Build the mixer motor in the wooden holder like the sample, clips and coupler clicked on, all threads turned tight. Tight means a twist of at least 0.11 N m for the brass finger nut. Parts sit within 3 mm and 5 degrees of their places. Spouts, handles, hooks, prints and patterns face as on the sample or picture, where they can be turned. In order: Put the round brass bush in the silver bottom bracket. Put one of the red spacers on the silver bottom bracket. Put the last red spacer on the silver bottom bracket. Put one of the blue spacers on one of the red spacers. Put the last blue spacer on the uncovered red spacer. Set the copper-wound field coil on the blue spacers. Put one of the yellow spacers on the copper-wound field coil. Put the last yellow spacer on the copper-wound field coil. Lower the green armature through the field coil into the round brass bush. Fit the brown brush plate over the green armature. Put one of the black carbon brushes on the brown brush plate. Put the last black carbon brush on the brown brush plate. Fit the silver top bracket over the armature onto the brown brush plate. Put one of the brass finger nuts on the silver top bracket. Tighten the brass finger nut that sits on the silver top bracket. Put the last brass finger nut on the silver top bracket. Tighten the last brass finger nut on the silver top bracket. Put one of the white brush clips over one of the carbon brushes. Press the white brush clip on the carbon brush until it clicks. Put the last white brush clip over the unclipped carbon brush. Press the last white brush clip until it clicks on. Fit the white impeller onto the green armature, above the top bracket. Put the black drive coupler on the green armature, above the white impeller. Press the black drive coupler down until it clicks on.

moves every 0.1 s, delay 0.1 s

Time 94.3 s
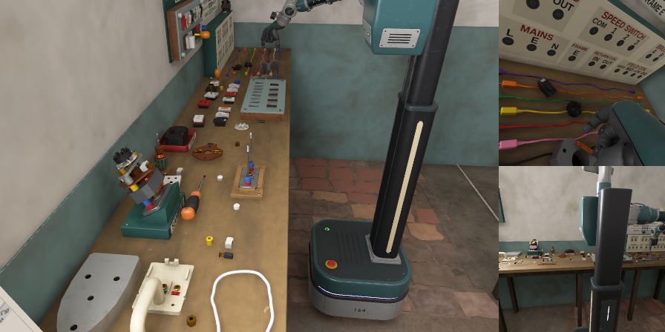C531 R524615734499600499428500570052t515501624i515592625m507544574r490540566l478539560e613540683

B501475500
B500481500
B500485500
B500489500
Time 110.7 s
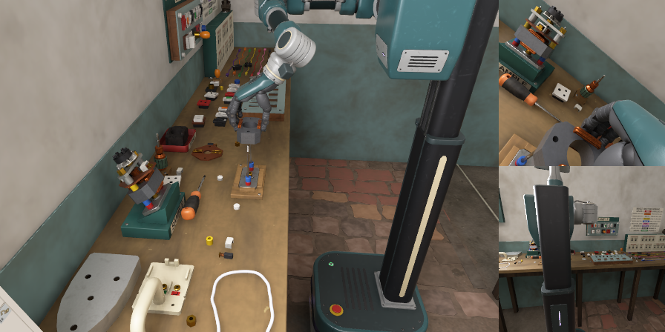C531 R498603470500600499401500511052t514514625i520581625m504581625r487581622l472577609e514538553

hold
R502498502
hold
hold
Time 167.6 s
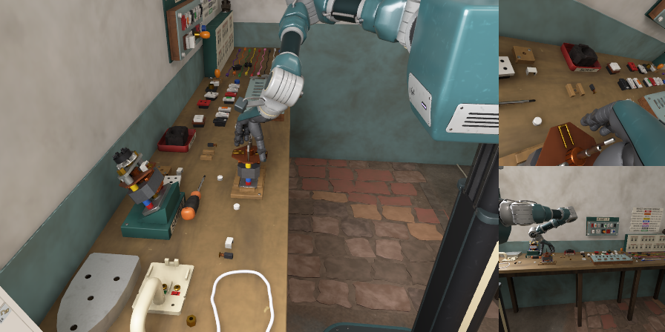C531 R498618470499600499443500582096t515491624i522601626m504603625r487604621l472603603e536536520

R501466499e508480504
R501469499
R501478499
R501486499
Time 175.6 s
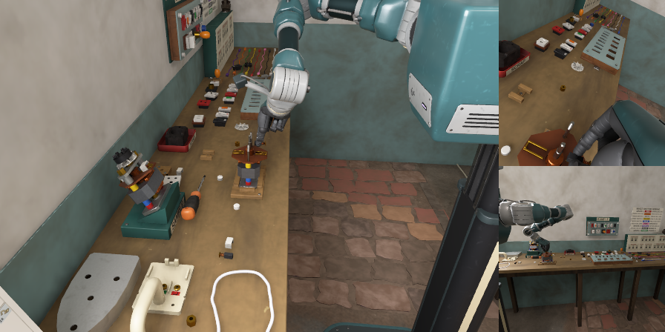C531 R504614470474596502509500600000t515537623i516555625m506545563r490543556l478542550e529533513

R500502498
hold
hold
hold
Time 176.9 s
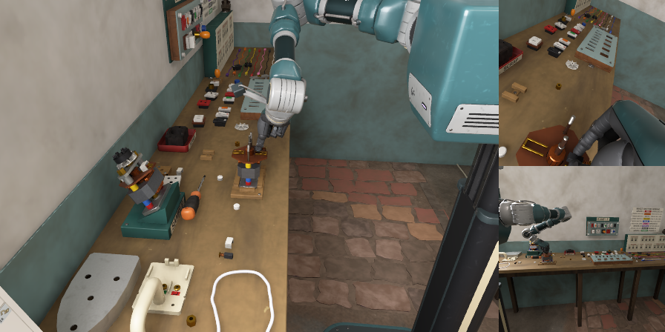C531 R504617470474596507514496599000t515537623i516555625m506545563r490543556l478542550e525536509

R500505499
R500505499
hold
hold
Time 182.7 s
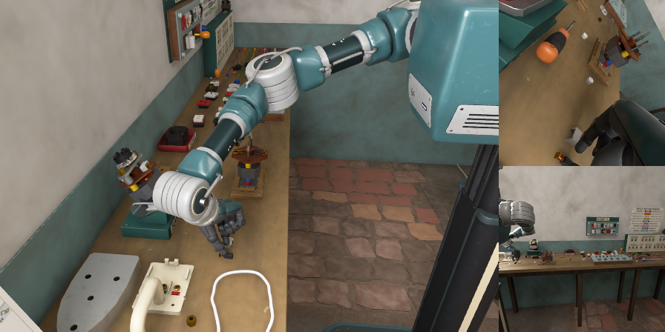C531 R484638398525597495519500598005t515533625i515561625m506543574r490540566l479539559e511564439

R503506500e503507499
R502505500e502506499
R503505499e502506498
R503505499e502504497
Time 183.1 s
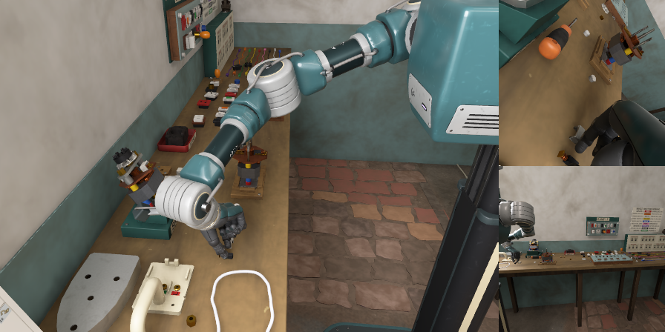C531 R485640398525597495519500598005t515533625i515561625m506543574r490540566l479539559e512567439

R502505499e503504498
R502505500e502504498
R502503500
hold
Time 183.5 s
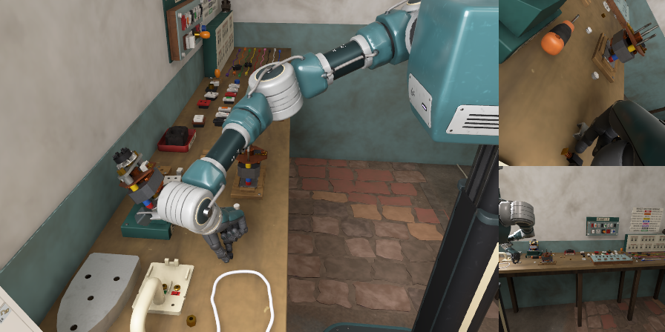C531 R486643398525597495520500598005t515533625i515561625m506543574r490540566l479539559e513569438

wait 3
R501501500t500499499
hold
R502501500
hold
Ri500501501
Rt500500501i500500501
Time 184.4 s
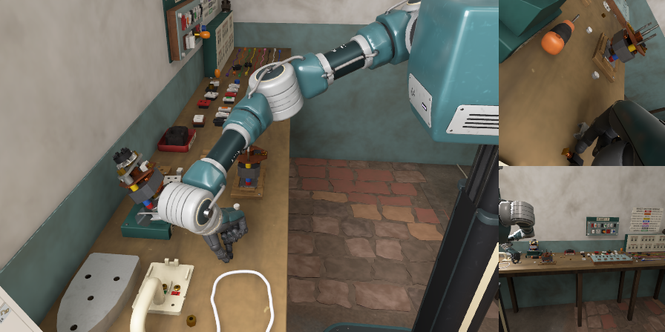C531 R486643398525597496519500598005t515532624i516561625m506543574r490540566l479539559e513569438

Rt500503501i500496501
R501501500499499500500t500504500i500495500
Rt501506500i501493500
R502502499t500505500i501492499
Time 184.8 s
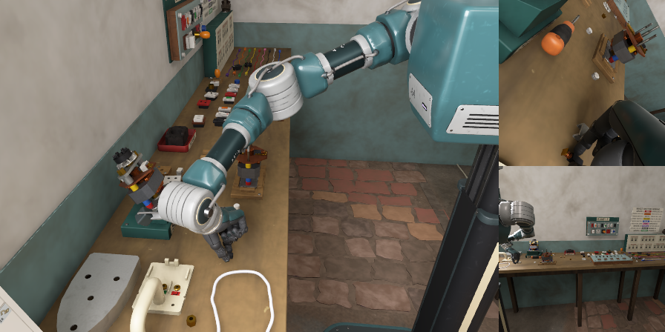C531 R486643399525597495519500598001t515535624i516558626m506543574r490540566l479539559e513569438

Rt500504500
Rt500503499i501493498
Rt501507497i502489496m500500498r500501498l500501498
Rt502512495i503485494m500500497r500500497l501500497
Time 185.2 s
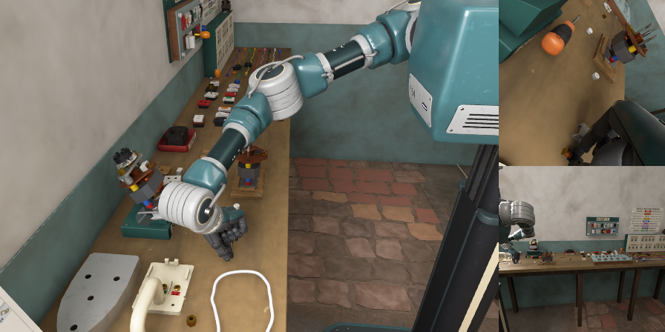C531 R486643399525597495519500598000t515536625i516556627m506543574r490540566l479539559e513569438

Rm500500497r500500497l501501497
R501501499m500500497r500500497l501501497
R500500500500500500500t501511497m500500497r500500497
R500494501m500500497r500500497l500500498
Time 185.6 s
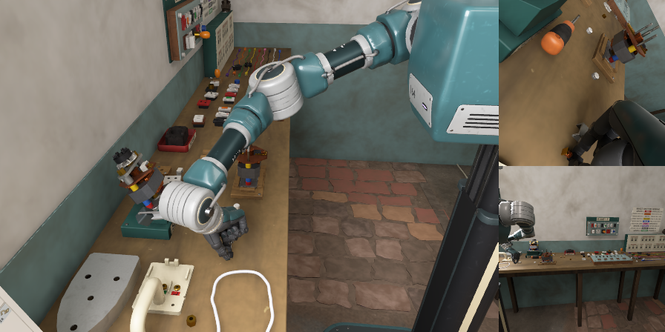C531 R486643399525597495519500598000t515537624i517555626m506544570r490540562l479540555e513569438

R501485502
R502475512t501508498i501490497m500500497r500501497l500500498
R503469525500499500500t501505498i500493498m500500497
R504471539t501507498i500492498m500501498l500501499e490478546
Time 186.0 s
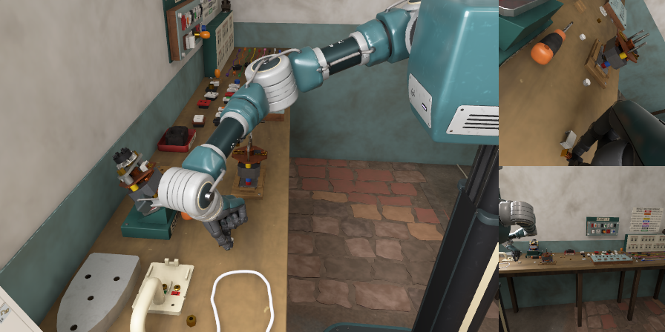C531 R486635402525597496518500598000t515537624i517555626m506544566r490541559l479540553e511566443

R504478547500498500500t502509497i501490497m500501499r499501499e491468548
R504483551t502510497i502489496m500501499l500501499e493460545
R505484552500498499500t502511497i502488496m500501499r500501499e497455542
R505484552t502513496m500500498r500501499e502459541
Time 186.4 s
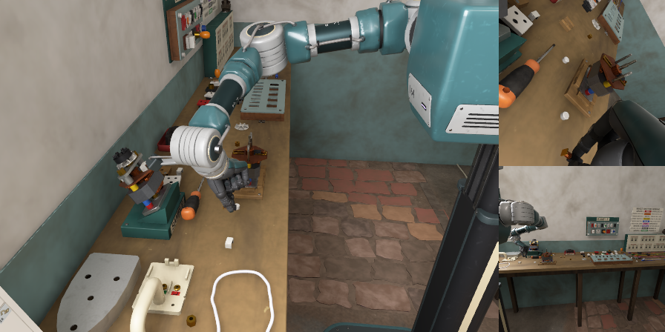C531 R488626422524597496516500599000t515536624i516554626m506545565r490542557l478541552e507553463

R505484552501499499500i502487496r500501499e506464539
R505484551501498499500i502487495m500500499l500501499e510467537
R504484551e514472539
R504484550500498500500
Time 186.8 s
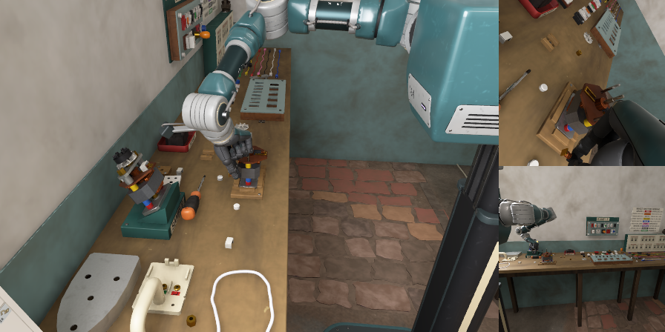C531 R490619445525597496513500599000t515536625i516553626m506545563r490543556l478542551e510536481

R505485550t501512496i501492497
R504488547501498500500t502514496i502491497
R504493542t501513496i501493497
R503501527t502512497i501494498
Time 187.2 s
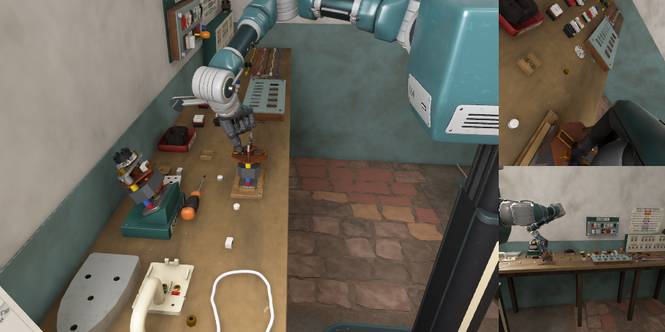C531 R491613466525597497511500599000t515534625i517552626m506545563r490543556l478542551e518529498

R502508511t501508498i500497499l500499500
R501508502m500500502r500500501l501499501
R500504499t502510497m500499503r500499502l501499502
hold
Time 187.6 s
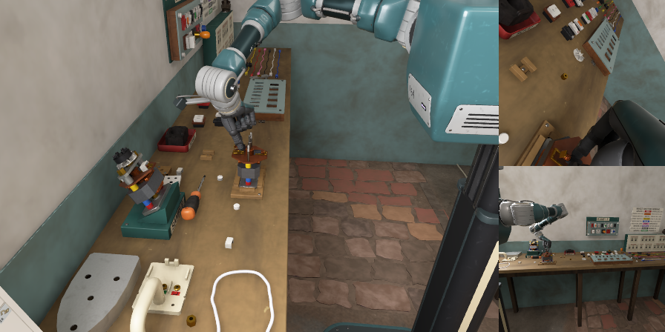C531 R492616472526597497510500599000t515534625i516552626m506545564r490543557l478541552e521529503

Rr500500502l500499502
hold
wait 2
R501499498
hold
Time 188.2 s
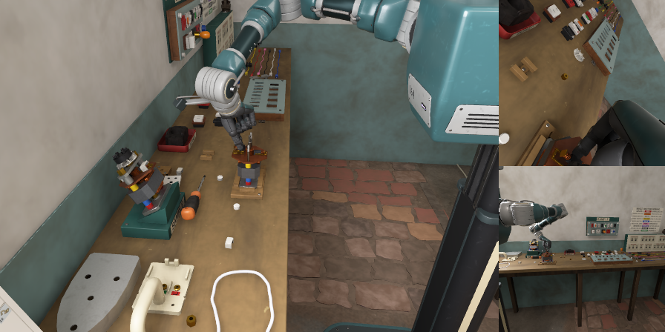C531 R492616472526597497510500599000t516535625i516553626m506544566r490542559l478540554e521530503

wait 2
Rt501513496i501494498m500500501
R500499499500501500500t501514495i501493497m500501499r500500498l500501499
R500499499500502500500m500501498l501501498
R501500499500503500500r500501498
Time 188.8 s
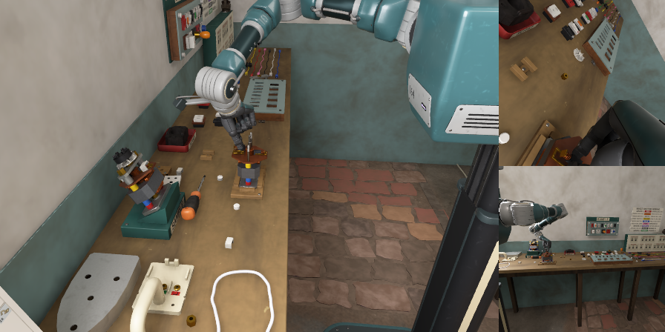C531 R492616472526597497511500599000t515535625i516553626m506544566r490542559l478540554e521530503

R502500499500504500500m500500498r500501498l500501498
R501500499500503500500
R501500499500503500500
R501502499
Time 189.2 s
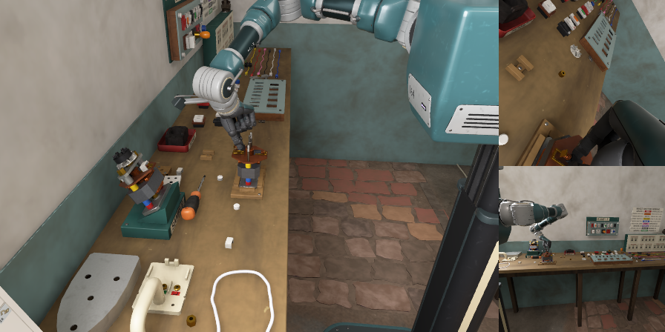C531 R492616472526597496516500599000t515535624i516553626m506545563r490543556l478542551e521530503

R502504500500502500500
R502505499
R502505499
R501504499
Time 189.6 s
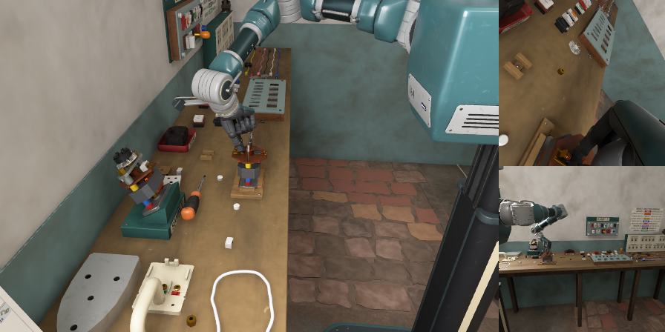C531 R492618472526597495519500598000t515535624i516553626m506545563r490543556l478542551e521531503

hold
R501500499
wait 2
Rt501507498i500497499
R501499499500501500500t500499500i500501500
